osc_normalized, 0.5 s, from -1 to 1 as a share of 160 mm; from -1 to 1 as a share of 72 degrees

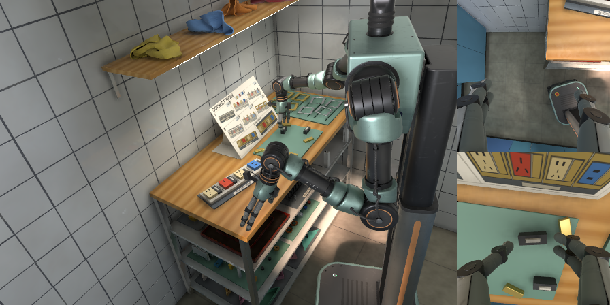R 445 -577 54, 0 0 -100, -15 -99 0, 65, tips 0 -42 146, 12 40 147, -12 40 147. L 385 248 217, 29 0 -96, -35 -93 -11, 126, tips 0 75 145, 12 -74 147, -12 -74 147. Base. Camera 134 1017 1011, 32 -77 -56, -95 -28 -15

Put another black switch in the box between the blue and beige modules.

[-0.001, 0.001, -0.122, 0.000, 0.000, 0.000, -0.03, 0.000, 0.000, 0.000, 0.000, 0.000, 0.000, 0.000, 0.000, 0.000, 0.000, 0.000, 0.000, 0.000, 0.000, 0.000, -1.00, 0.000, 0.000, 0.000, 0.000, 0.000, 0.000, 0.000, 0.000, 0.000, 0.000, 0.000, 0.000]
